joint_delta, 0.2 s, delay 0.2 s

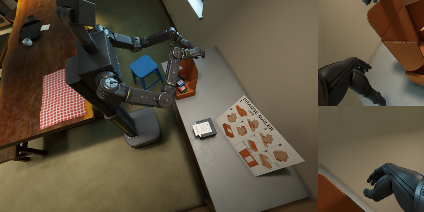R joints 50 15 -55 93 -6 -70 58, 653 -20 313, 50 1 -87, 87 2 50, 17, tips 13 25 104, 18 54 105, 3 55 105, -11 56 102, -23 58 92. L joints 34 19 -18 73 47 -59 -29, 646 180 168, 14 -10 -98, -80 57 -17, 78, tips 13 6 105, 17 -84 106, 3 -85 105, -11 -85 102, -23 -84 88. Torso joints 902. Base. Camera 285 -682 1119, 0 45 -89, 95 -28 -14

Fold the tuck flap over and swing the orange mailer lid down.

R484488492460469533519503t500498501i500502500m500499500r500500500 L500500500499501500499501t500500500m500500501r500500500l500500500 B500500500
